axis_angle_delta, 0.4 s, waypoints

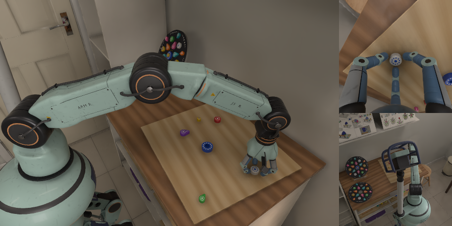R 544 -364 33, 0 0 -100, -26 97 0, 39, tips 0 -27 147, 23 14 146, -24 14 147. Base. Camera 66 -633 721, 37 66 -66, 85 -52 -5

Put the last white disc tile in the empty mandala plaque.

position: 0.0 0.0 -0.3; rotation: -0.05 -0.22 0.97 0.1; gripper: 3.3; thumb: 0.0 0.6 0.0; index: -0.4 -0.2 0.0; middle: 0.5 -0.3 0.0
base: 0.0 0.0 0.0
